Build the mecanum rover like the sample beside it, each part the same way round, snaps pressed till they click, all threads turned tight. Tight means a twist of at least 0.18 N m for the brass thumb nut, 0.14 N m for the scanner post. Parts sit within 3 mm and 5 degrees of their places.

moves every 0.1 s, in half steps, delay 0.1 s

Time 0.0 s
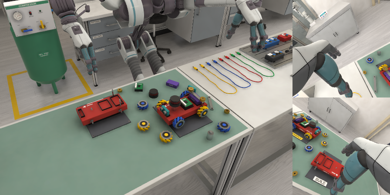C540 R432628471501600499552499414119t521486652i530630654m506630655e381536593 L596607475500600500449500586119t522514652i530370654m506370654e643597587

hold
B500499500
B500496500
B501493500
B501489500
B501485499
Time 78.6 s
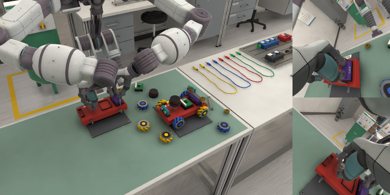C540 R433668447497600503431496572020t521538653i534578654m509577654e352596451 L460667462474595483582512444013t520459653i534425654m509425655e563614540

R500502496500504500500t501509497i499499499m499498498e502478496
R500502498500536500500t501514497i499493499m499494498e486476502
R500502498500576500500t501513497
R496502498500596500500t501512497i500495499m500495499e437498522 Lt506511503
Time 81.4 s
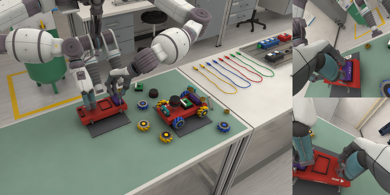C540 R433669448502600496511496401017t520539653i533577654m509576654e316603470 L460666462474595483582512444014t521459653i534425654m509425655e563614540

hold
R504502496500504502500 Lt505511502
Rt505514496i500495499
hold
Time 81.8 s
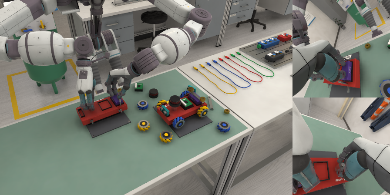C540 R433669448501600496493496400017t520539653i533577654m509576654e320606468 L460667462474595483582512444014t520459653i534425654m509425655e563614540

Rt503511497i500496499m500496498
R504502496500494500500t501504499i499499499m500499499
R504502496500482500500t499500500i499501500m500501500
R504502496500450500500t500499500
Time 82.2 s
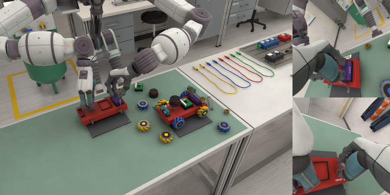C540 R433669448500600496497496400018t520539653i533577654m508576654e318605469 L460667462474595483582512444014t520459653i534425654m509425655e563614540

R502502496500418500500i500501500m500501500 Lt505510502
R498502498500408498500t500499500i500502500m500501500
R496502498502414496500t500498500i500504500m500503500
R498502496502420496500t500494500i500507501m500508500
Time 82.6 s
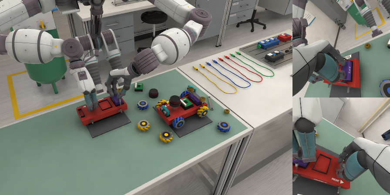C540 R433669448501600496551496414022t521537653i533579654m508579654e303595480 L460667462474595483582512444014t520459652i534425654m509425655e563614540

R498500494502428498500i501506501m500508500e467464529 Lt506509503
R498500494502436498500m500505500
R500500494502442496500t501498500 Lt506509503
R498504496502444498500
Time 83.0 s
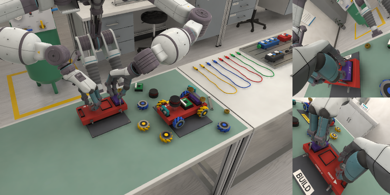C540 R433668448503600498587496450034t521531653i534585655m509587654e298590484 L461667462474595483582512444013t520458653i534425654m509425655e563614540

R498502496502446498500
R500502494502444498500
R502502494502444500500
R502502494502444500500
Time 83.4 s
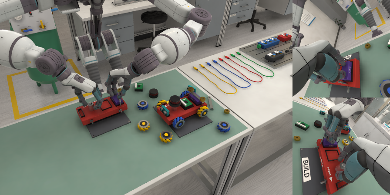C540 R433669448505600499599495489035t521531653i534585655m509586654e300590482 L460667462474595483582512444013t520459653i534425654m509425655e563614540

R502502494502440500500
R500502496502432500500e539510463
R500502496502424500500
R502500494502416500500
